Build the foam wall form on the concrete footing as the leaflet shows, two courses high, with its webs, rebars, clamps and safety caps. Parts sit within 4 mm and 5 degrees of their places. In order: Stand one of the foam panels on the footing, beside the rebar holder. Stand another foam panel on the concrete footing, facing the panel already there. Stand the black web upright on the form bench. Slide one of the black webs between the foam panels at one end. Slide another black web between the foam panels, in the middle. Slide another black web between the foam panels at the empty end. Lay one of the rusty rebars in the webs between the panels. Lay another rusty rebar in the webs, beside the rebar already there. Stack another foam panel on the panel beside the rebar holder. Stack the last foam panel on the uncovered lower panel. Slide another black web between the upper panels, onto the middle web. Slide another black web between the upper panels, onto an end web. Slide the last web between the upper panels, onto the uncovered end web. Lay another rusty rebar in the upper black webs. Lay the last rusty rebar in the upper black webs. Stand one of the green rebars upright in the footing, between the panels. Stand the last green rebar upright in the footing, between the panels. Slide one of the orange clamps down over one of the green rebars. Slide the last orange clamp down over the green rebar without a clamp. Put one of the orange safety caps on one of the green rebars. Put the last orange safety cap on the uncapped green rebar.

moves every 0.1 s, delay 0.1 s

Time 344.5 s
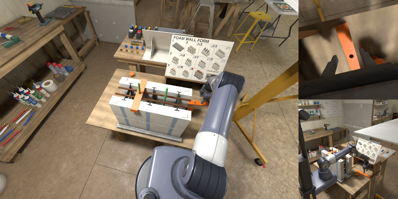C556 R611709394500600500488500401062e584594336 E513556

hold
R500501499
R500503499
R501507499
R501510499
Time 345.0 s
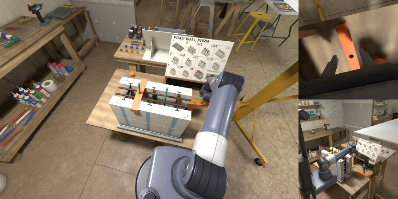C556 R611710394500600500488500401062e584596336 E513556

R501513498
R501516499
R501518499501499500500
R501517499
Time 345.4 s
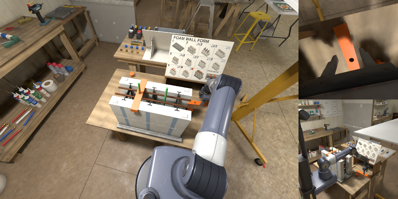C556 R612717394500600500488500401062e585601337 E513556

R500514499
R500511499
R500506500
R500503500500500500460
